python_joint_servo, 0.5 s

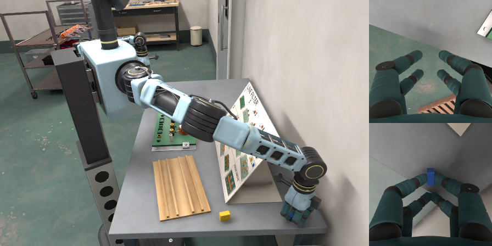R joints 92 81 -126 57 -70 62 143, 364 -659 23, 0 0 -100, 99 14 0, 6, tips 18 -11 130, 19 12 130, -19 6 131, -19 -4 131. L joints 118 111 -118 133 -98 96 -75, 299 401 149, 0 0 -100, -16 -99 0, 25, tips 19 20 131, 19 -20 131, -19 -20 131, -19 20 131. Torso joints 752. Base. Camera -151 -980 713, 38 76 -53, 88 -47 -6
right.servo_j([1.612, 1.414, -2.199, 1.000, -1.220, 1.088, 2.502])
right.gripper.move(0.006)
right.move_thumb(0.018, -0.011, 0.130)
right.move_index(0.019, 0.012, 0.130)
right.move_middle(-0.019, 0.006, 0.131)
right.move_ring(-0.019, -0.004, 0.131)
left.servo_j([2.057, 1.934, -2.053, 2.327, -1.708, 1.672, -1.302])
left.gripper.move(0.025)
left.move_thumb(0.019, 0.020, 0.131)
left.move_index(0.019, -0.020, 0.131)
left.move_middle(-0.019, -0.020, 0.131)
left.move_ring(-0.019, 0.020, 0.131)
torso.move(0.752)
base.move(0.000, 0.000, 0.000)

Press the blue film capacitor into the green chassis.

right.servo_j([1.812, 1.788, -1.995, 1.385, -1.587, 1.375, 2.283])
right.gripper.move(0.000)
right.move_thumb(0.018, 0.002, 0.124)
right.move_index(0.019, -0.009, 0.119)
right.move_middle(-0.019, -0.015, 0.118)
right.move_ring(-0.019, 0.017, 0.117)
left.servo_j([2.057, 1.938, -2.051, 2.330, -1.709, 1.674, -1.304])
left.move_middle(-0.019, -0.020, 0.130)
